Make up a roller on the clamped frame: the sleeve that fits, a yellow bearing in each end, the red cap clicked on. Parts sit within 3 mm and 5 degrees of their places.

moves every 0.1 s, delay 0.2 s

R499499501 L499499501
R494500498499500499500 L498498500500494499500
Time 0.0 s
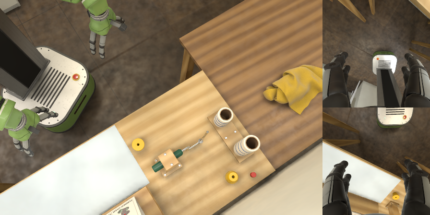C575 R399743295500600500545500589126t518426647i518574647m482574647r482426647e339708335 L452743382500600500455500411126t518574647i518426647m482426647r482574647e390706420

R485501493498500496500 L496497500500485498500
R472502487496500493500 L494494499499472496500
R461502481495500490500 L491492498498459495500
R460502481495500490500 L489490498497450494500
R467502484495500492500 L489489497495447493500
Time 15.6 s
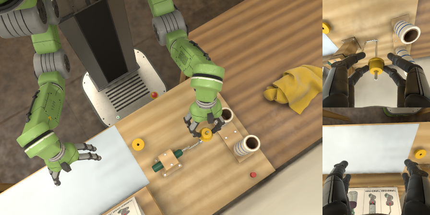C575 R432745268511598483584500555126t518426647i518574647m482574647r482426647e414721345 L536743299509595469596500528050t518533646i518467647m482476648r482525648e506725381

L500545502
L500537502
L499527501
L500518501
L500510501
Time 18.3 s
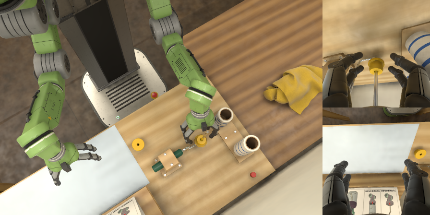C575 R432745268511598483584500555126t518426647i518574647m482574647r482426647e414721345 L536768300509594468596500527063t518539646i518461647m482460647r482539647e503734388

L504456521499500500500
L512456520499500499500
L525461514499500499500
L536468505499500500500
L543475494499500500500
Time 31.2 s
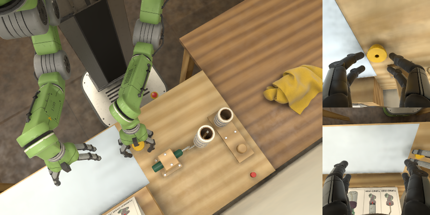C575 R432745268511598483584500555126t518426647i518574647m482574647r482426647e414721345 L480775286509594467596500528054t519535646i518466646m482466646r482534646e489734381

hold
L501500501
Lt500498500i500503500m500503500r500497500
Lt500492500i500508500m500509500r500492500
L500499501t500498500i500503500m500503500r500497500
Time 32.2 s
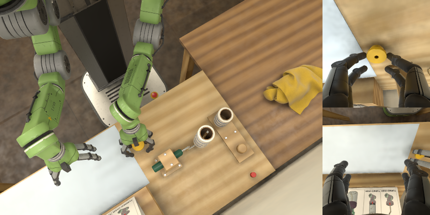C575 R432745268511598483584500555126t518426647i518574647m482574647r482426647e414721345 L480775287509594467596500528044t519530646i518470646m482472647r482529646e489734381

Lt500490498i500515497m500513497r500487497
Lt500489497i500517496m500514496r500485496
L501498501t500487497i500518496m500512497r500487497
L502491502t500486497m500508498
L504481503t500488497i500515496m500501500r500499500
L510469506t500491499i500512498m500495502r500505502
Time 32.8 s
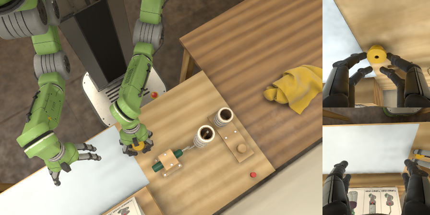C575 R432745268511598483584500555126t518426647i518574647m482574647r482426647e414721345 L480775287509594467596500528041t519529646i518472646m482487643r482513642e489734381

L517461509t500494499i500509498m500492503r500508503
L524457511t500495499i500507499m500492503r500508503
L528456511t500496499i500506499m500493502r500507502
L531456510i500505499m500495501r500505501
L533458508t500497499m500496500r500504500
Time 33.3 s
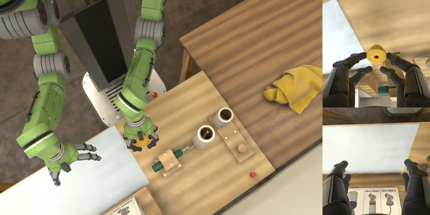C575 R432745268511598483584500555126t518426647i518574647m482574647r482426647e414721345 L488757290509594466596501528042t519529647i518471647m482481645r482519645e492729381

L534459505i500504499m500497500r500503500
L535459503
L537460501t500494499i500508499m500503500r500498500
L539462499t500490498i500514497m500508498r500492498
L541466497t500487497i500519495m500514496r500487496
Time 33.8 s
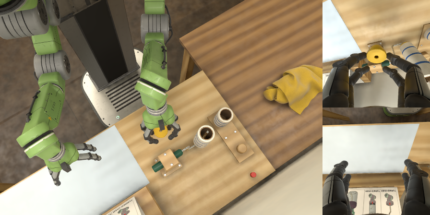C575 R432745268511598483584500555126t518426647i518574647m482574647r482426647e414721345 L505736294509594467596501528043t519529647i518471647m482476646r482524646e497718378

L543469496t500489497i500517495m500509497r500491497
L545474495t500492498i500513497m500501500r500499500
L544478495t500494499i500510498m500494502r500506502
L536485496t500495499i500508499m500492503r500508503
L527491498t500496499i500506499m500493502r500507502
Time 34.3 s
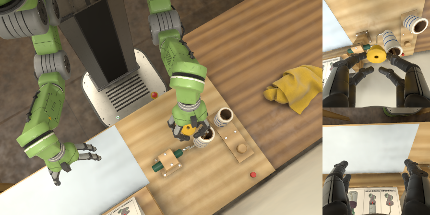C575 R432745268511598483584500555126t518426647i518574647m482574647r482426647e414722345 L528720292509594467596501528041t519529647i518472647m482486643r482515643e507706371

L517496499i500505499m500495501r500505501
L509499500t500497500m500496501r500504501
L503501501i500504499
L501501501t500497499
L500501501m500499500
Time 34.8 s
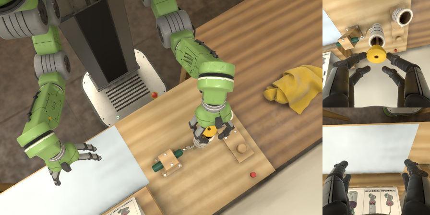C575 R432745268511598483584500555126t518426647i518574647m482574647r482426647e414721345 L539717290509594467596500528043t519530647i518471647m482478646r482524646e511704369

Lm500499500r500501500
Li500506499r500500499
Lt500493499i500510498m500505499r500495499
Lt500490498i500515496m500510497r500490497
L499504501t500489498i500516496m500510497r500490498e499501503
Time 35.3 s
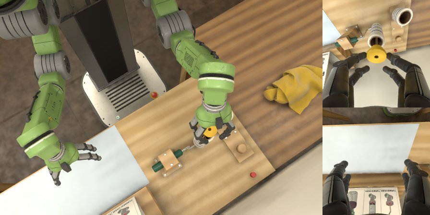C575 R432745268511598483584500555126t518426647i518574647m482574647r482426647e414721345 L539718290509594467596500528043t519529647i518471647m482477646r482524646e510705369

L499509501t500491498i500513497m500504499r500496499
L499511501499500500500t500493499i500510498m500498501r500502501
L500510501t500495499i500508498m500494502r500506502
L500511501t500496499i500507498m500494501r500507501
L500512501i500505499m500494501r500506501
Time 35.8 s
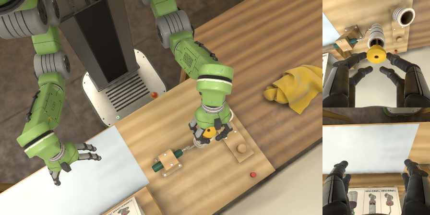C575 R432745268511598483584500555126t518426647i518574647m482574647r482426647e414721345 L538722290509594467596500528042t519529647i518471647m482483645r482518645e510707370

L500515501t500496499
L500516501t500497499i500504499m500497501r500503501
L499515502t500495499i500507499m500501500r500499500
L499511501t500492498i500510498m500505499r500495499
L500506501t500490498i500513497m500507498r500492498
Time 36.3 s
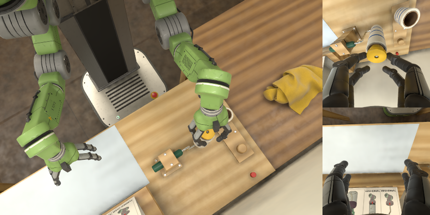C575 R432745268511598483584500555126t518426647i518574647m482574647r482426647e414721345 L538730290509594467596500528043t519530647i518471647m482477646r482524646e509713372

L500503501t500491498i500512497r500494498
Lt500495499i500506498m500498500r500502500
Lt500498500i500502500m500492502r500509502
hold
Lt500497499i500504500m500495501r500505501
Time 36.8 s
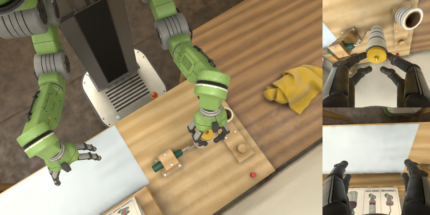C575 R432745268511598483584500555126t518426647i518574647m482574647r482426647e414721345 L538731290510594466596500528043t519530647i518471646m482480645r482521645e509714372

Lt500493498i500509498m500503499r500496499
Lm500506499r500494499
Lt500498500i500503500m500502500r500498500
Lt500501501i500499501m500497501r500504501
Lt500502500i500498500m500495501r500506501
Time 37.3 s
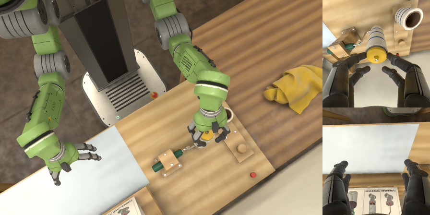C575 R432745268511598483584500555126t518426647i518574647m482574647r482426647e414721345 L538731290509594466596500528042t519530647i518471646m482480645r482521645e509714372

Lt500502500i500497500m500495500r500506500
Lt500503500i500497500m500495500r500505500
Lt500506500i500493500m500491500r500508500
Lt500511500i500488500m500487501r500512501
Lt500508500i500490500m500488501
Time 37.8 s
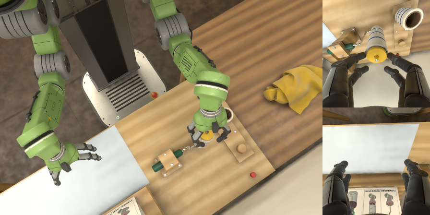C575 R432745268511598483584500555126t518426647i518574647m482574647r482426647e414721345 L538732290509594467596500528051t519534647i518467647m482472646r482530646e509714372

Lt500503499i500496500m500492500r500507500
hold
hold
L500498501
L501493501
L502488499
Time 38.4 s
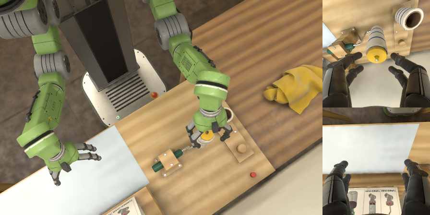C575 R432745268511598483584500555126t518426647i518574647m482574647r482426647e414721345 L538732290510594466596500528065t519540646i518459647m482460646r482540646e509714372

L508492489500498499500
L515500479499497499500
L523512470498495499500
L530520467497494499500
L535525469497492498500
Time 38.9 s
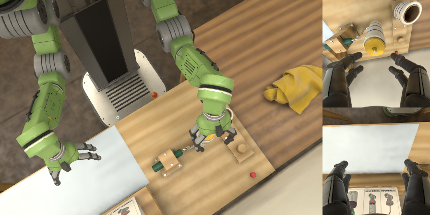C575 R432745268511598483584500555126t518426647i518574647m482574647r482426647e414721345 L543730284511594466595500531065t519540646i518460647m482460646r482540646e513711365

L537528474496491498500
L539530479495491498500
L541530482495491498500
L542531484495492498500
L542532485495493498500
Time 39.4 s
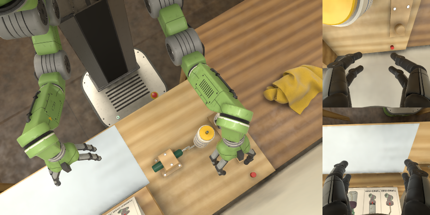C575 R432745268511598483584500555126t518426647i518574647m482574647r482426647e414721345 L562744270518592465590499544065t519540646i518460647m482460646r482540646e521713357

L541533486496494498500
L538532487497495498500
L530528491
L520523495
L511515499
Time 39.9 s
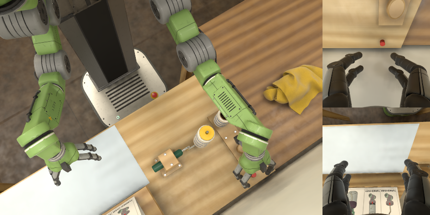C575 R433745268511598483584500555126t518426647i518574647m482574647r482426647e414721345 L583761262524590463585499553065t519540646i518460647m482460646r482540646e530710351

L504509501
L501504501
L500501501499500500500
hold
hold
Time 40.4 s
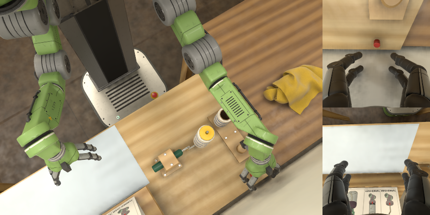C575 R432745268511598483584500555126t518426647i518574647m482574647r482426647e414721345 L588767261525589462584499554065t519540646i518460647m482460646r482540646e531709351

L500507501t500497500i500503500m500503500r500497500
L500514501t500492500i500508500m500508500r500492500
L500520501t500488500i500512500m500512500r500488500
L500519501t500488500i500512500m500512500r500488500
L499516502t500499500i500502500m500502500r500498500
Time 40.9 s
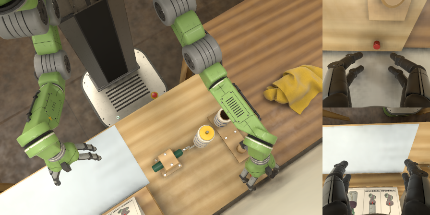C575 R432745268511598483584500555126t518426647i518574647m482574647r482426647e414721345 L588771261524589462584500554056t519535646i518464647m482464646r482536646e532709350

L499511501t500496499i500508498m500508498r500492498
L499506501t500497500i500504500m500504500r500496500
L499503501t500497500i500505500m500504500r500496500
Lt500495500i500508499m500507499r500493499
Lt500501500i500500501m500499500r500501500
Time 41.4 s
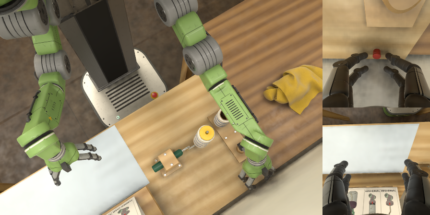C575 R432745268511598483584500555126t518426647i518574647m482574647r482426647e414721345 L588778261524589462584500554035t519526646i518475646m482475646r482525646e532710350

L500499502t500497500i500505499m500504499r500496499
Lt500500501i500497501m500498501r500502501
hold
hold
hold
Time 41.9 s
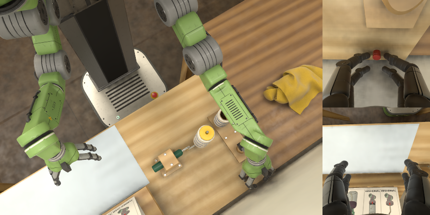C575 R432745268511598483584500555126t518426647i518574647m482574647r482426647e414721345 L588778261524589462584500554030t519524646i518478646m482478646r482522646e532710350

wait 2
Lt500494500i500505500m500505500r500495500
Lr500491500
Lt500494500i500506500r500495500
Lt500494500i500506500m500505500r500495500
Li500506500m500505500r500497500
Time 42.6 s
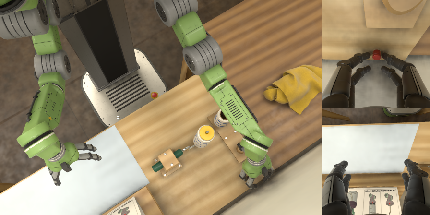C575 R432745268511598483584500555126t518426647i518574647m482574647r482426647e414721345 L588778261524589462584500554022t519518647i518480647m482481646r482517646e532710350

Lt500499500i500502500m500502500r500499500
Lt500496498i500506497m500504498r500495498
L499499502t500493496i500511495m500508496r500491496
L498493502t500490496i500513495m500511496r500488496
L497484503t500494497i500508497m500504498r500495498
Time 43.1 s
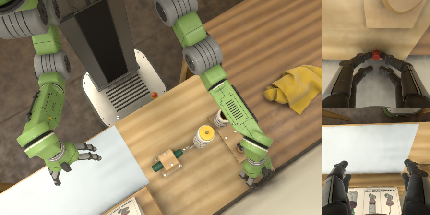C575 R432745268511598483584500555126t518426647i518574647m482574647r482426647e414721345 L588778261524589462584500554015t519515646i518484646m482487645r482512645e532710350

L492471505t500497499i500505498m500497501r500503501
L483460509m500496502r500504502
L476454513500502500500t500495499i500507498m500499501r500502501
L472452516500504500500t499494498i500509497m500502499r500498499
L470453517501506500500t499493497m500504498r500496498
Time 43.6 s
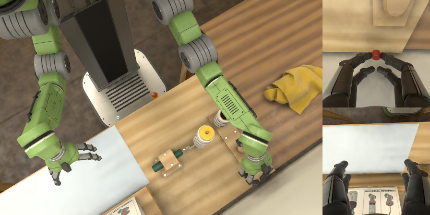C575 R432745268511598483584500555126t518426647i518574647m482574647r482426647e414721345 L581763264524589461585500553015t519515646i518484646m482489644r482510645e527715355

L469454517501508501500t500492497i500511496m500504498r500495498
L468455519501510501500i500513495m500504498r500496498
L467457520501510501500m500503499
L465459522501510501500t500492497
L463460524501510500500
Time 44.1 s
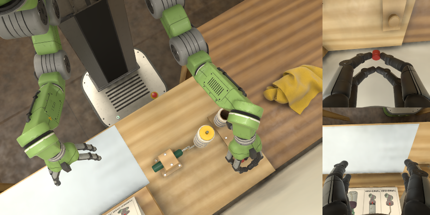C575 R432745268511598483584500555126t518426647i518574647m482574647r482426647e414721345 L565739273519589458592500540014t519514646i518484646m482492643r482506643e520716361

L462464527501508500500
L460469529501506501500
L463477528501504501500
L469484524
L478492518
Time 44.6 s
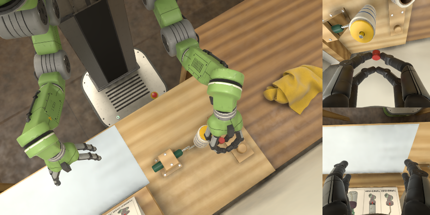C575 R432745268511598483584500555126t518426647i518574647m482574647r482426647e414721345 L545722286514589456596500528014t519514646i518485646m482493643r482506642e512715369

L487498511
L494501505
L498502502t500495498i500508497m500498501r500502501
Lt500497499i500504499m500495502r500505502
hold
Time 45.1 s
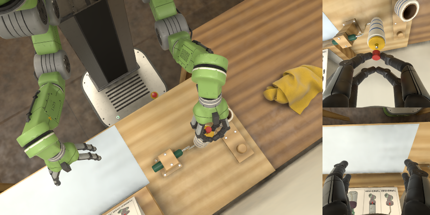C575 R432745268511598483584500555126t518426647i518574647m482574647r482426647e414721345 L538721290513589456596500528014t519514646i518484646m482492643r482506643e509715372

hold
Re500501499 L500504501e498498505
L500508501
L500510501
L500508501
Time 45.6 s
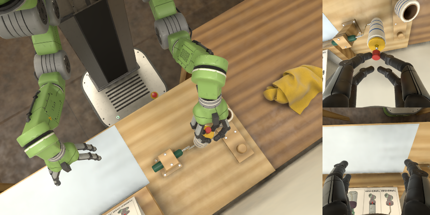C575 R432745268511598483584500555126t518426647i518574647m482574647r482426647e414722345 L538723290513589457596500528015t519515646i518484646m482488645r482511644e509715374

L500507501
L500507502
L500506502
L499503501
L499501501
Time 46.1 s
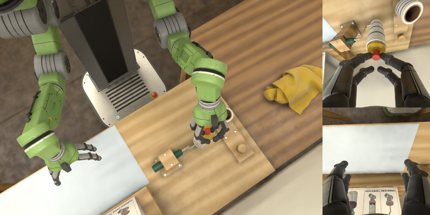C575 R432745268511598483584500555126t518426647i518574647m482574647r482426647e414722345 L539727290513589457596500528015t519515646i518484646m482488645r482511644e508717375

hold
hold
Lt500498499i500503499
Lt501500500i500501500
Lt500501500i500499500m500499500r500501500
Lt500502500i500498500m500498500r500502500
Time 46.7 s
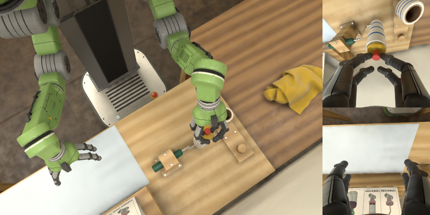C575 R432745268511598483584500555126t518426647i518574647m482574647r482426647e414722345 L538727290513589457596500528016t519516646i518484646m482488645r482511644e508718375

Lt500502500i500497500m500497500r500503500
L500500501t500503500i500496500m500496500r500504500
Lt500506500i500494500m500492501r500509501
Lm500492502r500509502
Lr500508502
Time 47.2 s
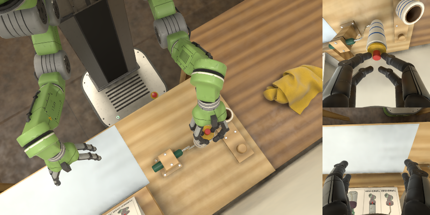C575 R432745268511598483584500555126t518426647i518574647m482574647r482426647e414722345 L538728290513589457596500528023t519519647i518481647m482485645r482514644e508718375

Li500498500m500496501
L500496501
L500491501
L501487502m500499500r500501500
L505486503
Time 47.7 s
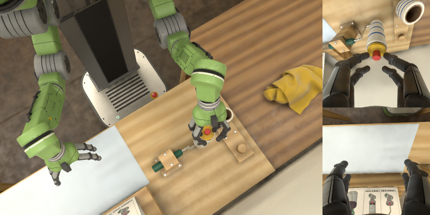C575 R432745268511598483584500555126t518426647i518574647m482574647r482426647e414722345 L538727290513589457596500528032t519524647i518476647m482477646r482523646e508717375

L509489504
L514494504
L513499504
L508504503
L503507502
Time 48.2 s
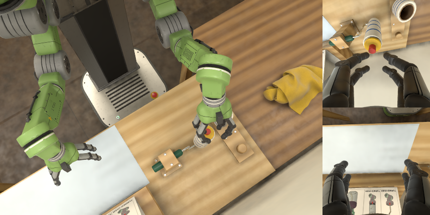C575 R432745268511598483584500555126t518426647i518574647m482574647r482426647e414722345 L543722291513589457596500528032t519524647i518476647m482476646r482524646e511714374

L500507502
L500509502
L500510501
L501510501i500498502
L501510501
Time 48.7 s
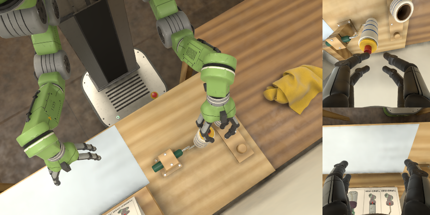C575 R432745268511598483584500555126t518426647i518574647m482574647r482426647e414722345 L544724292513589456596500528030t519524647i518477645m482476646r482524646e511716375

L502506501i500497503
L502499501i500496503
L498496501i500496503
L491495499i500497502
L486496498
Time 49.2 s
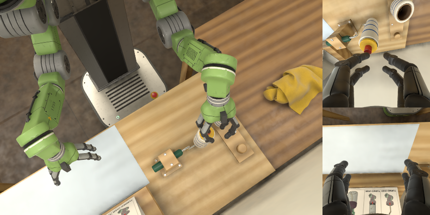C575 R432745268511598483584500555126t518426647i518574647m482574647r482426647e414722344 L544723292512589457596501528032t519524647i518476647m482476646r482524646e511715374

L485500498i500501500
L488506499i500502499
L494511500
L499512500
L501509501
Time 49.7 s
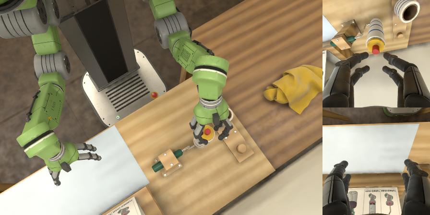C575 R432745268511598483584500555126t518426647i518574647m482574647r482426647e414722345 L538724290513589457596500528033t519524647i518475647m482476646r482524646e508717374

L500505501
L500502502
hold
hold
hold
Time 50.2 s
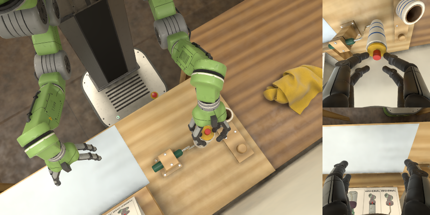C575 R432745268511598483584500555126t518426647i518574647m482574647r482426647e414722345 L538728290513589457596500528032t519524647i518476647m482476646r482524646e508718375

Lt500495500i500506500m500505500r500495500
hold
Lt500495500i500506500
Lt500495500i500506500m500505500r500495500
Lt500498500i500501500m500502500r500498500
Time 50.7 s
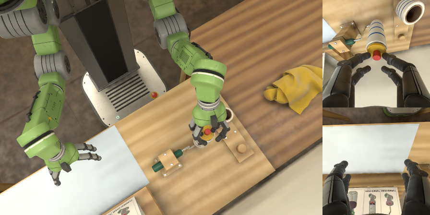C575 R432745268511598483584500555126t518426647i518574647m482574647r482426647e414722345 L538728290513589457596500528022t519519647i518481647m482480646r482520646e508718375

Lt500496499i500506498m500506499r500494499
Lt500493497i500510496m500509497r500491497
Lt500491496i500513494m500512495r500488495
L499498501i500512495
L499496501t500491497i500513496m500506498r500494498
